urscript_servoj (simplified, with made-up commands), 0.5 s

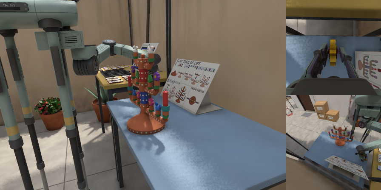R joints -64 104 100 121 98 97 33, 641 146 62, 0 44 -90, 100 2 1, 35. Torso joints 616. Base. Camera 184 -1040 408, 31 91 -29, 94 -34 -5
servoj([-1.1190, 1.8096, 1.7381, 2.1070, 1.7055, 1.6858, 0.5831])
rq_move(180)
set_torso([0.616])
set_base([0.000, 0.000, 0.0000])

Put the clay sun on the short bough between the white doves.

servoj([-1.1173, 1.8054, 1.7452, 2.1072, 1.7128, 1.6815, 0.5808])
rq_move(235)
